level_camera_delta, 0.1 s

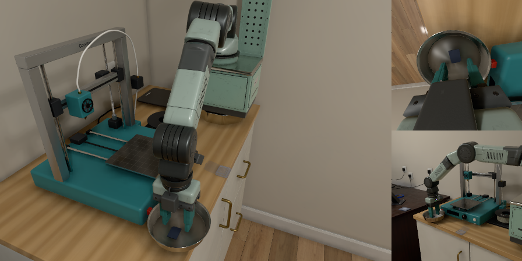R -34 523 444, 0 100 0, -94 0 35, 46. Camera 558, 1 52 85, 100 -2 0

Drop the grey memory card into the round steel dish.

R500499500500500500500
